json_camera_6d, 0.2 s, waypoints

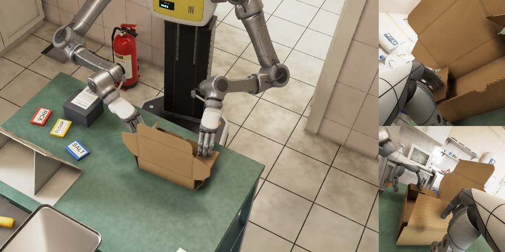R -186 16 1878, 34 74 58, 57 32 -75, 33, tips 13 17 134, 16 85 135, 7 47 80, -11 43 71. L 54 76 1886, -9 86 50, 14 -48 86, 80, tips 11 -3 134, 25 -99 135, 6 -100 135, -11 -99 131. Base. Camera 2362, 5 -66 -75
{"right": {"position": [-0.186, 0.016, 1.878], "rotation": [0.743, -0.590, 0.315, 0.574, 0.321, -0.753], "gripper": 0.033, "thumb": [0.013, 0.017, 0.134], "index": [0.016, 0.085, 0.135], "middle": [0.007, 0.047, 0.080], "ring": [-0.011, 0.043, 0.071]}, "left": {"position": [0.054, 0.076, 1.886], "rotation": [-0.986, -0.147, 0.076, 0.139, -0.485, 0.863], "gripper": 0.080, "thumb": [0.011, -0.003, 0.134], "index": [0.025, -0.099, 0.135], "middle": [0.006, -0.100, 0.135], "ring": [-0.011, -0.099, 0.131]}, "base": [0.000, 0.000, 0.000]}

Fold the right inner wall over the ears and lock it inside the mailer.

{"right": {"position": [-0.179, 0.021, 1.871], "rotation": [0.664, -0.630, 0.403, 0.658, 0.235, -0.715], "gripper": 0.034, "thumb": [0.013, 0.017, 0.134], "index": [0.016, 0.087, 0.135], "middle": [0.007, 0.046, 0.081], "ring": [-0.011, 0.043, 0.072]}, "left": {"position": [0.055, 0.085, 1.900], "rotation": [-0.987, -0.150, 0.065, 0.136, -0.538, 0.832], "gripper": 0.065, "thumb": [0.011, -0.003, 0.134], "index": [0.025, -0.099, 0.135], "middle": [0.006, -0.072, 0.133], "ring": [-0.011, -0.099, 0.131]}, "base": [0.000, 0.000, 0.000]}
